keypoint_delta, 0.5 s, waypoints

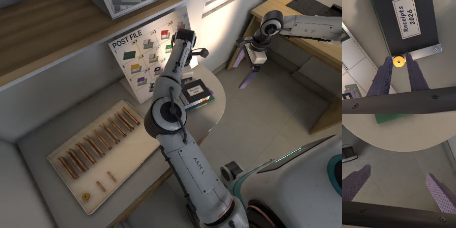R 353 574 510, 0 100 0, -6 0 100, 121. L 62 605 452, 0 100 0, 32 0 -95, 30. Camera 1507, 4 89 45, 100 -5 0

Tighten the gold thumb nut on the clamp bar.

R500500500500500500499500500 L501500500515500528484500469
